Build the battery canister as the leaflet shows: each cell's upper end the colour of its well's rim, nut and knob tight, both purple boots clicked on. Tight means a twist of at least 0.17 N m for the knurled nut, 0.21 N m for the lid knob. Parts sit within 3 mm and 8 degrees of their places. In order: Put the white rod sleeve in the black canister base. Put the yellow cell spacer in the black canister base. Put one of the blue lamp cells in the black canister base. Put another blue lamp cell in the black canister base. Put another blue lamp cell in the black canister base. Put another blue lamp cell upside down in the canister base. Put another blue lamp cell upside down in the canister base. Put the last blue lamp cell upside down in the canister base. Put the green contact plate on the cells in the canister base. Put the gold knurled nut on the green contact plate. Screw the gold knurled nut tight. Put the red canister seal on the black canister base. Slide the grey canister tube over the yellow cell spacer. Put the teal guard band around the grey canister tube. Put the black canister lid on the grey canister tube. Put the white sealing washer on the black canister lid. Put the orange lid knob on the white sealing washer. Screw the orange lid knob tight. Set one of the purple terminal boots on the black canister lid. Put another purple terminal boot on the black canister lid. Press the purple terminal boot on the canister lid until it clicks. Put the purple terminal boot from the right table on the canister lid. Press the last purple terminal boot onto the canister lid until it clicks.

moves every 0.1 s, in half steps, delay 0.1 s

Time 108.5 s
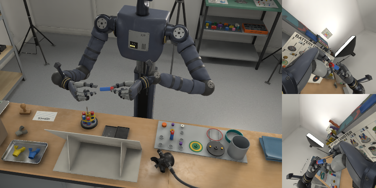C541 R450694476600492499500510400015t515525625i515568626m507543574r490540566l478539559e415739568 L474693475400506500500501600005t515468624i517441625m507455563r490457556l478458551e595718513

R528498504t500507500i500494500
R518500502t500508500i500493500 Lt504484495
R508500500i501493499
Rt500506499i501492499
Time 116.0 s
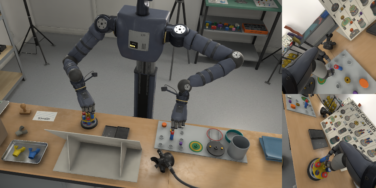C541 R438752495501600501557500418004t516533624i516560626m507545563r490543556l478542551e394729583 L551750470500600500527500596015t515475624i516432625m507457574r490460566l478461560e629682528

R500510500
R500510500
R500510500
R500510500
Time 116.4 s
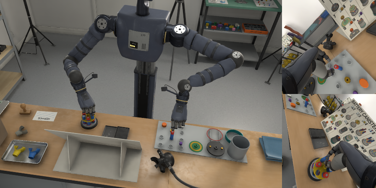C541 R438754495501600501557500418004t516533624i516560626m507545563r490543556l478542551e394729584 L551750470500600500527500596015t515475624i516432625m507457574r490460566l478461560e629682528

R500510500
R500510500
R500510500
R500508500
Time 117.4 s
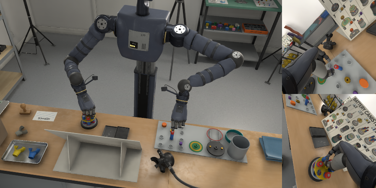C541 R438757495501600501557500418004t516533624i516560626m507545563r490543556l478542551e395730585 L551750470500600500527500596015t515475624i516432625m507457574r490460566l478461560e629682528

Rt500497500i500503500
Rt500497500i500503500
hold
hold
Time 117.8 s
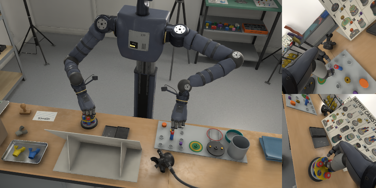C541 R438757495501600501557500418008t516530624i516563626m507545563r490543556l478542551e395730584 L551750470500600500527500596015t515475624i516432625m507457574r490460566l478461560e629682528

hold
hold
hold
hold
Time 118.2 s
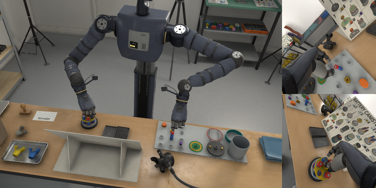C541 R438757495501600501557500418010t516529624i516564626m507545563r490543556l478542551e395730584 L551750470500600500527500596015t515475624i516432625m507457574r490460566l478461560e629682528

hold
L500520500
L499540501
L499546501
L499540501t500497500i500504500
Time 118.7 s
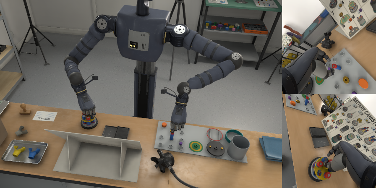C541 R438757495501600501557500418010t516529625i516564626m507545563r490543556l478542551e395730585 L551756470500600500527500596015t515475624i516432625m507457574r490460566l478461560e628683527

L500526503500500503500t500496500
L501512501t500496500i500505500
Lt500496500i500505500
Lt500497500i500505500
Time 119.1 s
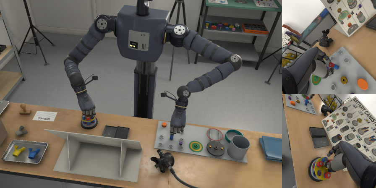C541 R438757495501600501557500418010t516529625i516564626m507545563r490543556l478542551e395730585 L551761470499600500527500596009t515471624i516436625m507457574r490460566l478461560e627686527

Rm500499504r500498503l501498502 Lt499497500i500505500
Rr500497504l500499502 Lt500501500i500501500
Rl500499502 L500500500t500494499i501507498r500500499l500500499
Rt499500500m500500502r500500502l500500502 Lt501487496i502513495m500500497r500500497l501500497
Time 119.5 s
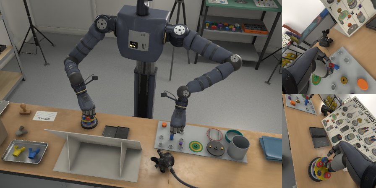C541 R438757495501600501557500418010t516529625i516565626m507544566r490541559l478541553e395730585 L551761470499600500527500596007t515471624i515439626m507457574r490460566l478461560e627686527

Rm500500502r500500502 Lt502483495i503516494
Lm500500497r500500497l501499497
R500496500m499500502l500500502 L497496500t502483494i503516494m500500497r500500497l501499497
R500474500503502497500 L493472501500500503500t502483495m500500497
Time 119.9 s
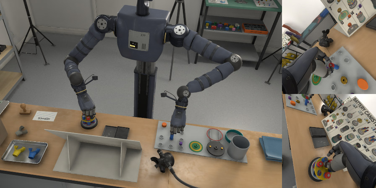C541 R438757495501600501557500418010t516529625i516565626m507543568r490540561l478540555e395730585 L551761470499600500527500596005t515469624i516441625m507457571r490460562l479460556e627686527

R504452499505502493500t500497500i500503500m500500502r500500501 L484448501500500506500m500500497r500500497l500500498
R510446496509506484500t500496500m500500502r500500502l501500501e504496475 L463440501500498518500
R513450494514510474500m500500502l501500501 L438440502501498531500m500500497r500499497l500500498
R516456491514512471500m500500502r500500502l500500502 L428444503499498535500e492494488
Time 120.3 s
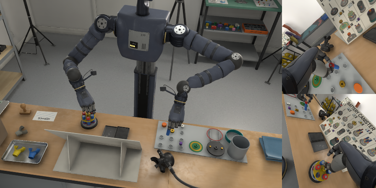C541 R440747495511599506554500416014t515526625i516567626m507543571r490540563l478540557e395729581 L544750471489599500525503597004t515468624i517441625m507457567r490460559l479460554e628684527

R515458489514514471500m500500502r500500502 L425446503499498538500
R516460491516512470500m500500502r500500502l500500501 L426446502499496538500m500499498r499499498l500499499
R517458492516512470500m500500502r500500502 L428446503501496537500
R517458492517512471500l501499501 L430444503499498538500
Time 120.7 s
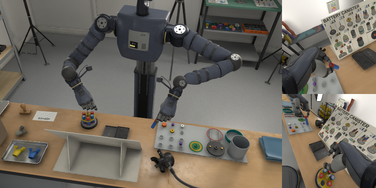C541 R444738493534593515545498411015t515525625i516568626m506543573r490540565l478540558e397729576 L527738471462592499522510597005t515468624i517441625m507456564r490458557l479459552e626684525

R516460491517512471500 L435442502499498538500m500499498r500499499l500499499
R512460489514512471500 L436440504499498538500
R511460488514512471500 L439440504499496538500
R508458488516514470500 L440438502501496537500e480514480
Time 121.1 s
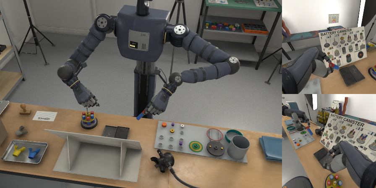C541 R448728491556580522536500407015t515525625i516568626m507543574r490540566l479539559e400729571 L511724472437577498516515597005t515468624i517441625m507455562r490457556l478458551e623686521

R506456486516514470500 L445438501499498535500
R508456485514512471500 L445436501498498537500
R507456483514512471500 L446436503499496538500
R504456483516512470500 L449434503499496538500
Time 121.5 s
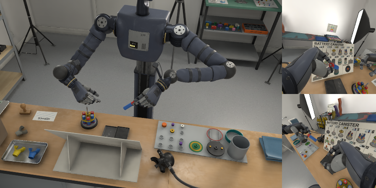C541 R451718488574563524527504404015t515525625i516568626m507543574r490540566l479539559e402729568 L497709472418557497509519598005t515468624i516441625m507455562r490457556l478458551e618691517

R501454483517512471500 L449434503499498538500
R502452482514512471500 L449432503499498538500e459544481
R501454480514514471500 L450432501499496538500e449546479
R500454482514514471500 L452432500499496538500t503483494
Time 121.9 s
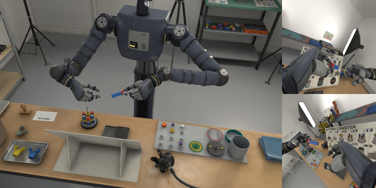C541 R452706484589541522519510402015t515525625i516568626m507543574r490540566l479539559e405729564 L485693473405531495501520598005t515468624i516441625m507455562r490457556l478458551e610700513

R500454482516512470500 L453434502499496535500
R498452480516512470500 L462444502500498530500
R500452479514512471500 L470458503500498524500
R500452479514512471500 L484476501499498514500
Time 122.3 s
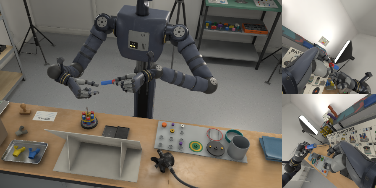C541 R452695479597517517513518403015t515525625i516568626m507543574r490540566l479539559e407729561 L476679473400507493495520598005t516468624i516441625m507455562r490457556l478458551e597711509

R498452480517512471500
R500450479517512471500
R500452479514512471500
R497460481513512475500
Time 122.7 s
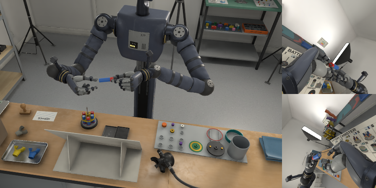C541 R451683474599493508510528404015t515525625i516568626m507543574r490540566l479539559e410729558 L475677473400503492493520598005t516468624i516441625m507455562r490457556l478458551e593714509

R498468486510510481500 L499500501
R499482493
R500494500502502496500
hold
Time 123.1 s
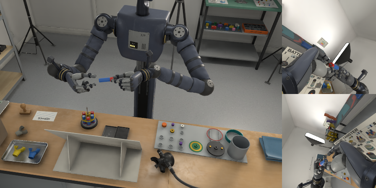C541 R451677471598482502508532406015t515525625i516568626m507543574r490540566l479539559e412729556 L475677473400503492493520598005t516468624i516441625m507455562r490457556l478458551e593714509

hold
R500500500
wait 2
R512504505499498496500
R525510507500496492500e525518504
R528508507502498493500e525518501
